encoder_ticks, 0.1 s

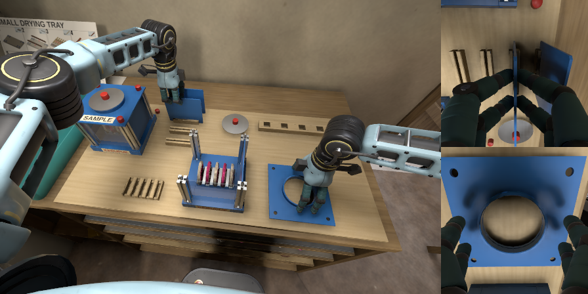R joints 91 55 -110 120 -99 73 65, 395 -195 932, -1 0 -100, -100 -1 1, 112, tips 19 -64 131, 19 64 131, -19 64 131, -19 -64 131. L joints 93 21 -108 43 -77 77 21, 643 232 988, 6 0 -100, 100 0 6, 0, tips 19 8 130, 19 -7 130, -19 -6 131, -19 8 131. Torso joints 766. Base. Head 7 54. Camera 127 9 1456, 58 7 -81, 13 -99 0
3084,2677,794,3410,920,2881,2788,112,19,-64,131,19,64,131,-19,64,131,-19,-64,131,3101,2291,815,2543,1173,2919,2285,0,19,8,130,19,-7,130,-19,-6,131,-19,8,131,766,0,0,2048,2130,2662

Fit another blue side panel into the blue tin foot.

3084,2678,794,3412,919,2881,2789,112,19,-64,131,19,65,131,-19,64,132,-19,-63,131,3129,2304,819,2567,1175,2942,2294,0,19,-10,119,19,23,110,-19,23,111,-19,-22,112,766,0,0,2048,2130,2662
